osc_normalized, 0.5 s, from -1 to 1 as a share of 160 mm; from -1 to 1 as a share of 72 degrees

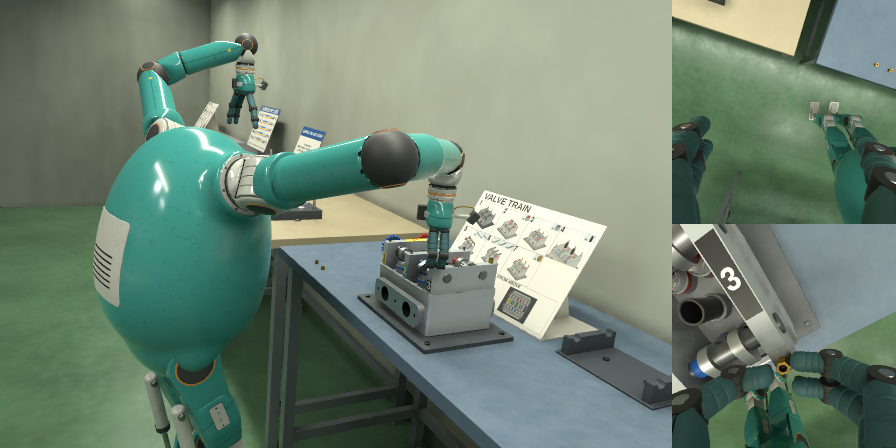R 337 -426 1031, 0 0 -100, -65 -76 0, 13, tips 0 -17 129, 12 13 130, -12 14 130. L 340 428 1255, 0 0 -100, 0 -100 0, 126, tips 0 75 145, 12 -74 147, -12 -74 147. Base. Camera -559 -1203 1400, 61 76 -24, 79 -61 7

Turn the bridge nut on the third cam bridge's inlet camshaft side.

[0.157, -0.063, 0.000, 0.000, 0.000, 0.000, 0.78, 0.000, 0.000, 0.000, 0.000, 0.000, 0.000, 0.000, 0.000, 0.000, 0.000, 0.000, 0.000, 0.000, 0.000, 0.000, -1.00, 0.000, 0.000, 0.000, 0.000, 0.000, 0.000, 0.000, 0.000, 0.000, -0.003, 0.001, -0.001]
